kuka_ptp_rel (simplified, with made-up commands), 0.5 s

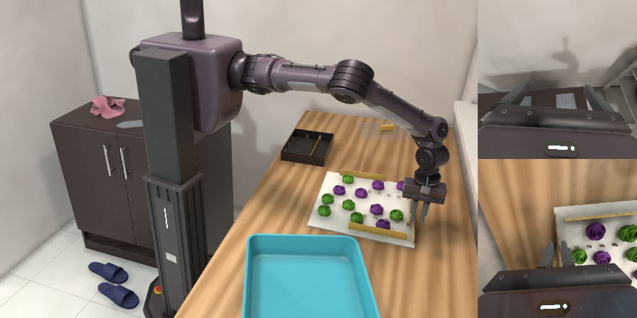R joints 58 109 -100 72 -53 21 49, 143 -726 68, 0 0 -100, -17 98 0, 15. L joints 12 -2 8 119 39 -79 -50, 571 345 234, 73 18 -66, 8 -98 -18, 110. Torso joints 738. Base. Camera -956 -776 809, 75 46 -48, 51 -86 -2

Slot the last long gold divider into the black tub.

R: PTP_REL {A1 0.29, A2 -0.92, A3 -1.43, A4 -0.16, A5 1.36, A6 -0.12, A7 1.15}
